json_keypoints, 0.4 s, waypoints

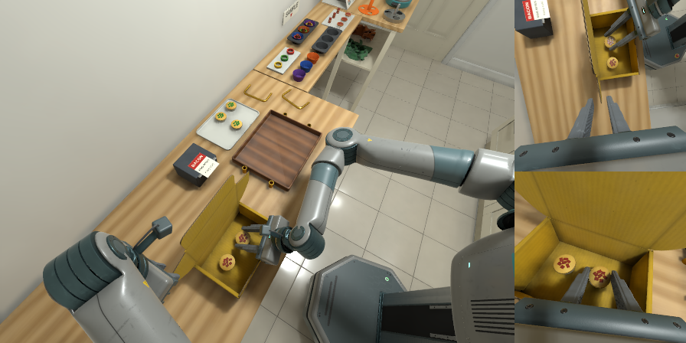R 680 10 32, 66 1 -75, 1 -100 0, 49. L 788 193 233, -2 -10 -99, -98 20 0, 30. Base. Camera 595 195 810, 14 -49 -86, -94 -34 4
{"right": {"points": [600.2, 9.4, 121.5, 679.2, 44.8, 31.6, 680.1, -24.0, 31.6]}, "left": {"points": [789.7, 205.2, 352.8, 763.1, 197.9, 233.4, 812.2, 187.8, 233.6]}, "base": [0.0, 0.0, 0.000]}

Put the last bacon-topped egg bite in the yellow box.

{"right": {"points": [599.6, 7.4, 117.1, 678.5, 41.5, 27.0, 679.3, -25.2, 27.1]}, "left": {"points": [789.8, 205.1, 352.7, 763.1, 198.0, 233.2, 812.2, 187.8, 233.4]}, "base": [0.1, 0.2, 0.000]}
